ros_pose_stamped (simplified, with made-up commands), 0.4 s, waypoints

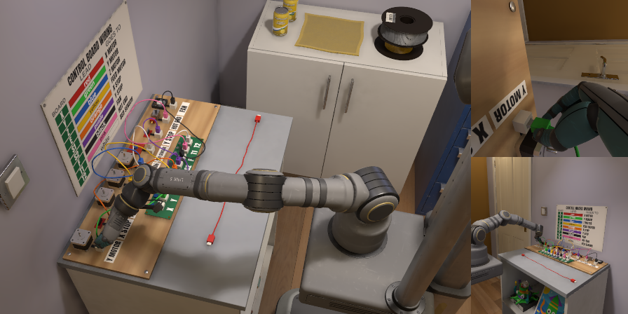R 697 169 913, 66 2 -75, -2 100 2, 5, tips 13 27 104, 13 52 106, 6 37 55. Base. Camera 193 734 1960, 17 -65 -74, -97 -25 0
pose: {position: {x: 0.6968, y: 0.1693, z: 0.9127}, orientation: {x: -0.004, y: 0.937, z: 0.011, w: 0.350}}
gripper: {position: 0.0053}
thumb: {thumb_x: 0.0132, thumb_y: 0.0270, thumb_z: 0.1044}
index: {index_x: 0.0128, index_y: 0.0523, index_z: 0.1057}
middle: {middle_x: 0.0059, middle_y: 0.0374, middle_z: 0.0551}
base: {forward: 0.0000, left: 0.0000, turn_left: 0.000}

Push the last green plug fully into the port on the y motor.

pose: {position: {x: 0.6970, y: 0.1682, z: 0.9084}, orientation: {x: -0.010, y: 0.936, z: 0.028, w: 0.350}}
gripper: {position: 0.0000}
thumb: {thumb_x: 0.0147, thumb_y: 0.0370, thumb_z: 0.1014}
index: {index_x: 0.0148, index_y: 0.0428, index_z: 0.1027}
middle: {middle_x: 0.0058, middle_y: 0.0375, middle_z: 0.0548}
base: {forward: 0.0000, left: 0.0001, turn_left: 0.000}
